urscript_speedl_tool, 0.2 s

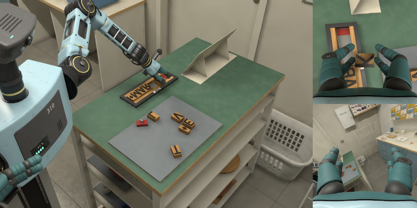R -192 481 305, 89 10 45, 39 34 -85, 112, tips 19 -66 131, 19 66 131, -19 66 131, -19 -66 131. L 22 941 1273, 51 81 28, 61 -11 -79, 45, tips 18 31 131, 19 -31 131, -19 -31 131, -19 31 131. Base. Camera 1032, 0 66 75, 100 0 0

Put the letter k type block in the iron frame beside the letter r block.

speedl(in_tool([0.000, -0.001, -0.002, 0.00, 0.00, 0.00]), a=5) # right
rq_move(0) # right
set_thumb([0.000, 0.000, 0.000]) # right
set_index([0.000, 0.000, 0.000]) # right
set_middle([0.000, 0.000, 0.000]) # right
set_ring([0.000, 0.000, 0.000]) # right
speedl(in_tool([-0.017, -0.128, 0.018, 0.13, 0.04, -0.28]), a=5) # left
rq_move(152) # left
set_thumb([0.000, 0.000, 0.000]) # left
set_index([0.000, 0.000, 0.000]) # left
set_middle([0.000, 0.005, -0.001]) # left
set_ring([0.000, 0.000, 0.000]) # left
set_base([0.000, 0.000, 0.00])
